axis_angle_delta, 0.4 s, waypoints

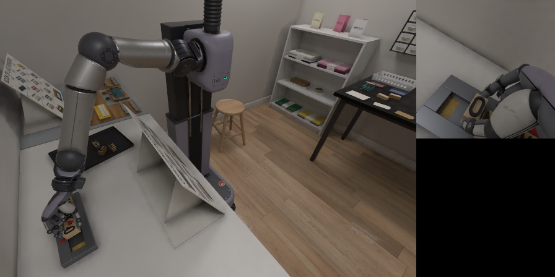R 272 -656 856, 47 11 -88, 1 -99 -12, 19, tips 13 17 104, 13 60 105, 6 37 53, -8 37 47. Base. Camera 705 -529 1416, -60 49 -63, 61 79 4

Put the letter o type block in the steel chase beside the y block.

position: -0.2 0.1 -0.6; rotation: -0.10 -0.24 -0.97 0.3; gripper: 0.4; thumb: 0.1 1.3 -0.3; index: 0.1 -1.2 -0.3; middle: 0.0 0.0 0.0; ring: 0.0 0.0 0.0
base: 0.0 0.0 0.0
